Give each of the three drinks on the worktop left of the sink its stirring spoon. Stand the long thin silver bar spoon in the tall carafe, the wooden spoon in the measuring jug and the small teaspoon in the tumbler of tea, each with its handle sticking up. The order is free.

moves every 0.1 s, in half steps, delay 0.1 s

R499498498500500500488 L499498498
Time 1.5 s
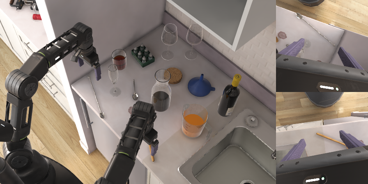C557 R506836409500600500427500569110e479755330 L444836504500600500427500569110e396762434

R501506502500496500500
R505518507500490500476
R508530511500482500500
R510538515500474500464
R510538515500468500500
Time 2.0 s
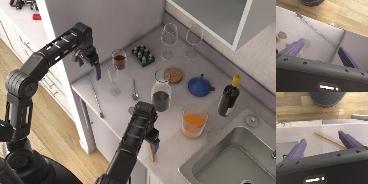C557 R508841412500600500420500560099e480755333 L444836504500600500427500569110e396762434

R510536515502464499467
R509534513502464499500
R508534511499464498473
R509534513500464497500
R509532513502464499483
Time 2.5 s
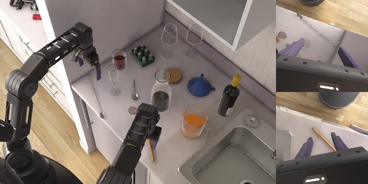C557 R511852416501600499405501530054e483757340 L444836504500600500427500569110e396762434

R508534511500464500500
R509536513502464499500
R510538515500464497500
R510538515500466497500
R510536515502472499500
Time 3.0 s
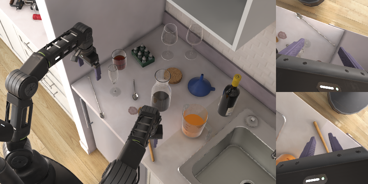C557 R514862420502600499400502495042e487760346 L444836504500600500427500569110e396762434

R510532510502480499500
R506520505502490499500
R501506502
hold
hold
hold
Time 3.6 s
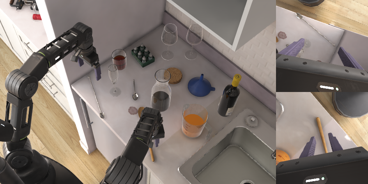C557 R516868423502600501402502483042e490763350 L444836504500600500427500569110e396762434

hold
hold
R498496497
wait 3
R500514497500498500486
R502530499
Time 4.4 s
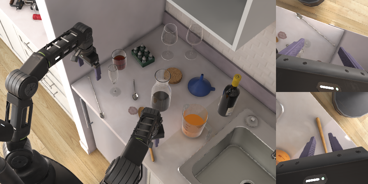C557 R515868423502600501402502483042e490763350 L444836504500600500427500569110e396762434

R500540500
R499540498
R500532497
R500522497
R499512498
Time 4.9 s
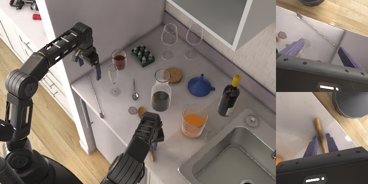C557 R516878423502600500402502482028e492765353 L444836504500600500427500569110e396762434

hold
R499502498500500500472
hold
hold
hold
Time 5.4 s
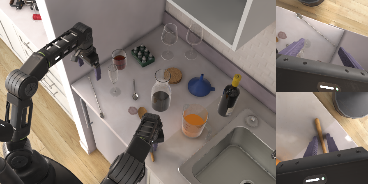C557 R516879423502600500402502482028e492766354 L444836504500600500427500569110e396762434

hold
hold
hold
hold
hold
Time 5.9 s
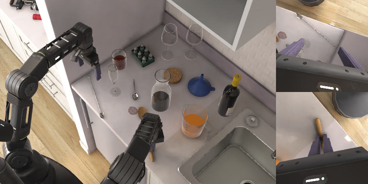C557 R516879423502600500402502482011e492766354 L444836504500600500427500569110e396762434

R500500497
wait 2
R510486498499496496500
R523468498499492491500
R537446501498484487500
R550430502495478482500
R554422504492476479500
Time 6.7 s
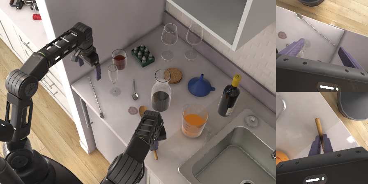C557 R521873423508600499403508475011e491765352 L444836504500600500427500569110e396762434

R555420505492476479500
R555420505492474479500
R553422507491474477500
R553422507488474476500
R555422508488474476500
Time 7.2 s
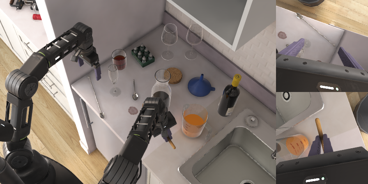C557 R536851425529596496416523451011e488762351 L444836504500600500427500569110e396762434

R553422509489476478500
R553424509489476478500
R553424509487476478500
R554422511486476476500
R554422511486478476500
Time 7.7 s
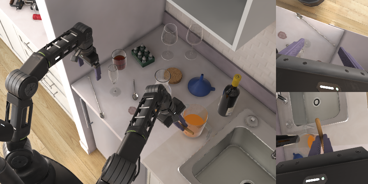C557 R552830427549587495436531430011e487762353 L444836504500600500427500569110e396762434

R555424513486478476500
R555426513484478477500e491506526
R556426514484480477500e491508529
R556428517483480475500
R559430515483480475500
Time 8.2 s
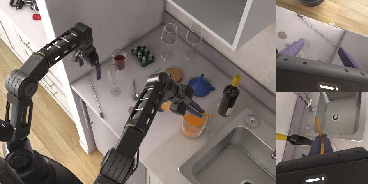C557 R567809432567574494460530414011e485764359 L444836504500600500427500569110e396762434

R560434516481482477500
R561440518481484477500
R559452522481484477500
R557462521481486477500
R544478518487490482500
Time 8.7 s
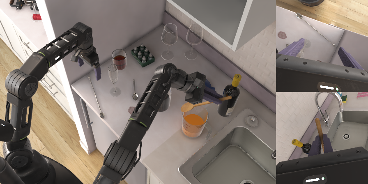C557 R584792437582556495481519404011e487771368 L444836504500600500427500569110e396762434

R532492511492494489500
R518496505495496493500
hold
hold
hold
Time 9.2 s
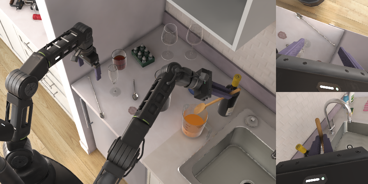C557 R592789441588548495488512402011e489775373 L444836504500600500427500569110e396761434

R496516498
R493538500
R490560500
R487580502
R486590500
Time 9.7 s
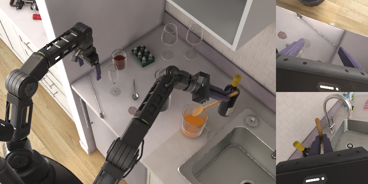C557 R591797441588547495488513402011e489773371 L444836504500600500427500569110e396762434

R484592501
R487584502
R488570501
R490552500
R493536500
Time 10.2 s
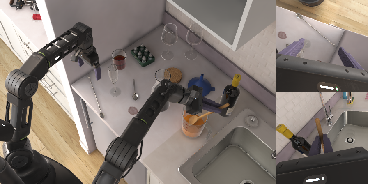C557 R588821442588547495488513402011e488773372 L444836504500600500427500569110e396762434

R494528499
R496522498
R498510497
R499502498500500500519
R499498498
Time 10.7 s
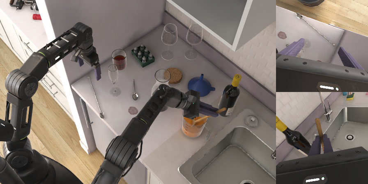C557 R586829442588548495488513402011e488774373 L444836504500600500427500569110e396762434

hold
hold
hold
hold
hold
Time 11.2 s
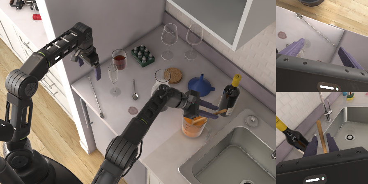C557 R586829443588548495488513402030e488775373 L444836504500600500427500569110e396762434

hold
hold
R486490498
R468482496
R448472488
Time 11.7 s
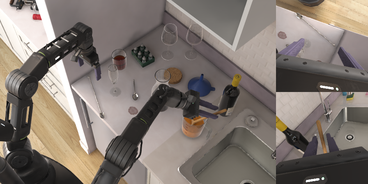C557 R585828442588548495488513402030e487774373 L444836504500600500427500569110e396762434

R437464476500500500525
R440464459
R451470444
R468482447
R481490459
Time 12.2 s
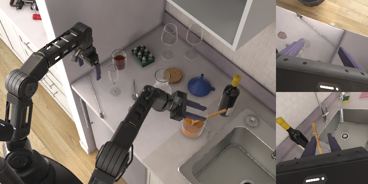C557 R571820435588547496489513401041e481763361 L444836504500600500427500569110e396762434

R492496479
hold
R500498497
hold
L499500498500498500488
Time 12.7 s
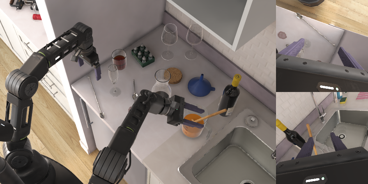C557 R568819429588548495488513401055e480761357 L444836504500600500427500569110e396762434

L497510502502494499500
L495520511504488499476
L493528517504478499500
L492536520504470499478
L492536520507466500500
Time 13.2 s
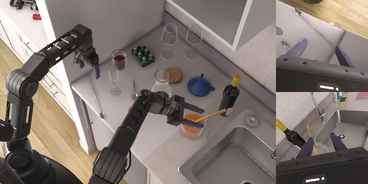C557 R568818429588548495488513402055e480761357 L443841507500600502421499561087e397762435

L493532517509462499484
L494530516509462499500
L493528517509464499485
L494528516509466499500
L494528516509464499485
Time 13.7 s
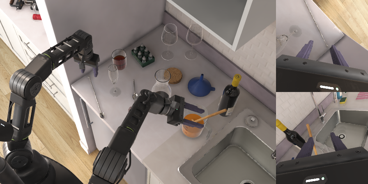C557 R568818429588548495488513402055e480761357 L441850512499600509405496529053e399763436

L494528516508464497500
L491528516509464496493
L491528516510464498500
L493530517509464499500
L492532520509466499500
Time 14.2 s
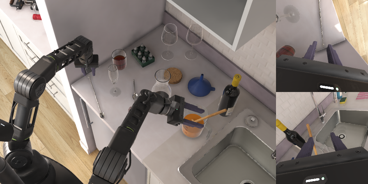C557 R568818429588548495488513402055e480761357 L440859517497599516400497494034e403765436

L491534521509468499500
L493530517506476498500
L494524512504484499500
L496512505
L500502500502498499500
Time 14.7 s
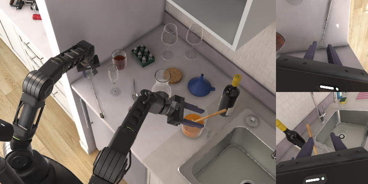C557 R568819429588548495488513402055e480761357 L438868523493598520405499468034e409768438

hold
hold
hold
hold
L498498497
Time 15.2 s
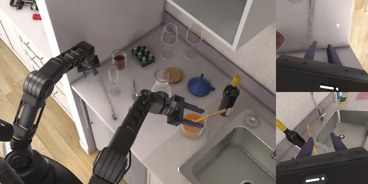C557 R568818429588548495488513402055e480761357 L438868523493598521405500467034e409769438

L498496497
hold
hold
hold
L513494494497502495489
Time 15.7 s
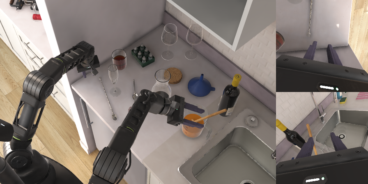C557 R568819429588548495488513402055e480761357 L438868523493598521405500467034e409768438

L529488489491504491500
L540484487485502489500
L544486486480502485500
L544492489477502482500
L539502492477500482500
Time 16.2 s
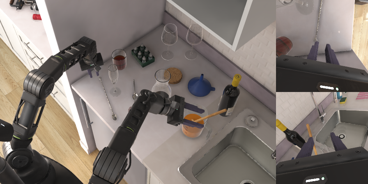C557 R568819429588548495488513402055e480761357 L446866521502599510405505469023e409771441

L529512499482500485500
L517516503489500491500
L507512500
L502502499499498498500
hold
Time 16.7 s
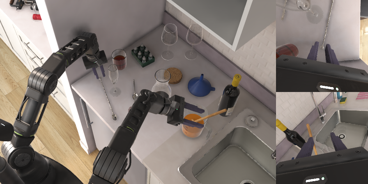C557 R568819430588548495488512402055e480761357 L453869521512599496406510468023e409778449

L499498498
L499502498500500500497
L499512496500500500497
L497526492500498500500
L497534492
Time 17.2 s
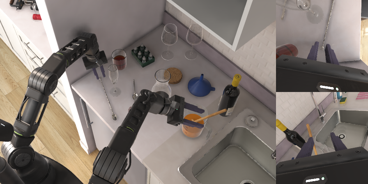C557 R568818429588548495488513402055e480761357 L453870520513599496406511467023e409778449

L497536495
L498530497
L499522498
L500510497
L500504497
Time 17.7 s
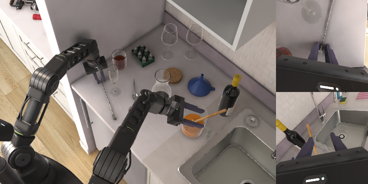C557 R568818429588548495488513402055e480761357 L452878520512599496406510466020e410780451

hold
L500504497500500500480
hold
hold
hold
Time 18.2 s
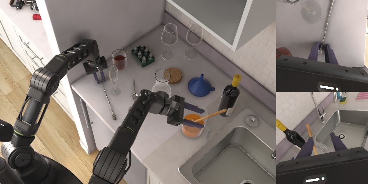C557 R568819429588548495488513402055e480761357 L452879520512599496406510466020e411780450

hold
hold
L504502499
hold
hold
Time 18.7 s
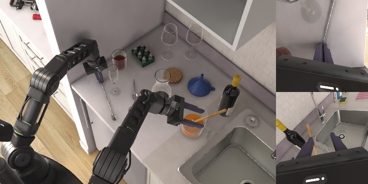C557 R568819429588548495488513402055e480761357 L452879520512599496406510466003e411780450

hold
L498482497503502498500
L497458495506506498500
L494430492509510496500
L495410489514514495500
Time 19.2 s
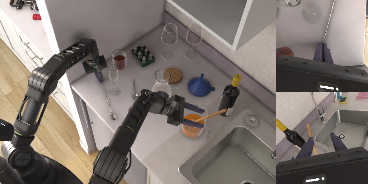C557 R568819430588548495488512402055e480761357 L452875520513599498406512469003e409777449

L499398488515518494500
L508394487517520493500
L514394488520522493500
L518396487521524492500
L524398486523524491500
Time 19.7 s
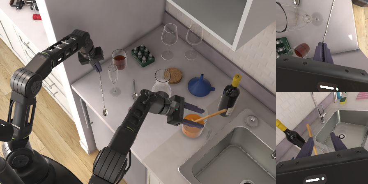C557 R568818429588548495488512402055e480761357 L453848517520597512403522489003e397764437

L530402484525524490500
L533406484525524490500
L536408485525524490500
L540412484525524490500
L542414483525524490500
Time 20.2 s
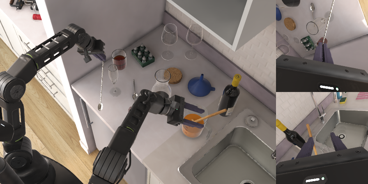C557 R568818429588548495488512402055e480761357 L462821513534590528406530518003e386757428

L545416483526522489500
L548418481526522489500
L551418482526522489500
L554418479526522489500
L557422480526522489500
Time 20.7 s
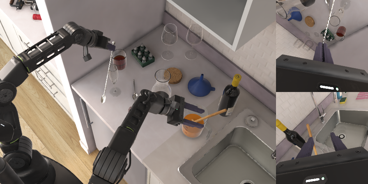C557 R568818429588548495488512402055e480761357 L475798509550577540416530545003e380755424

L560422477526522489500
L562424476527522486500
L566424476527520486500
L568424475527520486500
L572426474528520485500
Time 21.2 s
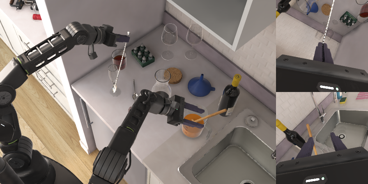C557 R568818429588548495488513402055e480761357 L492776503566560545431524569003e381754422

L576430473527518483500
L579432469527518483500e537502494
L584434466527518483500e541502496
L586438466527516483500
L585450467526514482500
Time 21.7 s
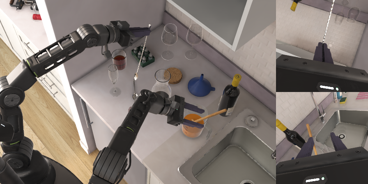C557 R568818429588548495488513402055e480761357 L515757495582537544448512585003e390755422

L582462467525512483500
L563480471520508486500
L540494477512506489500
L518500487
L504500495
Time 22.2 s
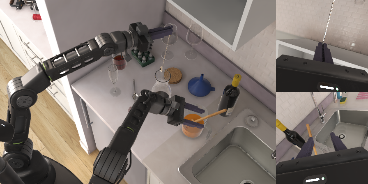C557 R569819429588548495488513402055e480761357 L534749488589517542458501591003e400757422

hold
hold
hold
hold
hold
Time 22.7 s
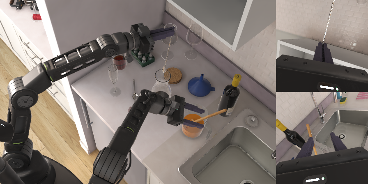C557 R568819429588548495488513402055e480761357 L535749488590516541458501591003e400757422

L494498499502500499500
hold
hold
hold
L499518498
